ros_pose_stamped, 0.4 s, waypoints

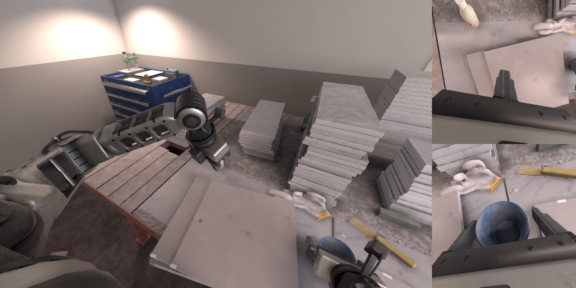R 435 -127 847, 76 0 -64, 0 -100 0, 108. L 427 226 1000, 33 -9 -94, -26 -97 0, 0. Base. Head 30 35. Camera 116 44 1334, 70 41 -58, 51 -86 0
right_pose: {position: {x: 0.4355, y: -0.1274, z: 0.8471}, orientation: {x: 0.907, y: 0.001, z: 0.422, w: 0.001}}
right_gripper: {position: 0.1077}
left_pose: {position: {x: 0.4265, y: 0.2256, z: 1.0000}, orientation: {x: 0.976, y: -0.130, z: 0.172, w: 0.023}}
left_gripper: {position: 0.0000}
base: {forward: 0.0000, left: 0.0000, turn_left: 0.000}
head: {pan: 0.531, tilt: 0.616}

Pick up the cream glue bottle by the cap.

right_pose: {position: {x: 0.4353, y: -0.1294, z: 0.8857}, orientation: {x: 0.905, y: -0.003, z: 0.426, w: -0.001}}
left_pose: {position: {x: 0.4614, y: 0.2425, z: 1.0129}, orientation: {x: 0.963, y: -0.230, z: 0.138, w: 0.028}}
left_gripper: {position: 0.0327}
base: {forward: -0.0001, left: 0.0000, turn_left: 0.000}
